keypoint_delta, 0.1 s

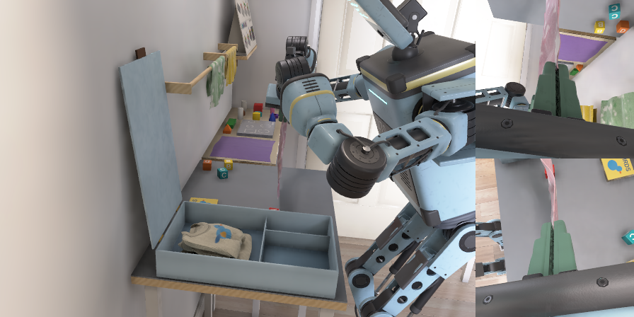R 181 340 1368, -17 74 -65, -99 -10 14, 2. L 144 343 1161, 2 74 67, -99 -10 14, 2. Base. Camera 648, 1 38 92, 100 -4 0

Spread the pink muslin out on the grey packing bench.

R500500500496499501504500499 L500500500504501499496500501 B500500500
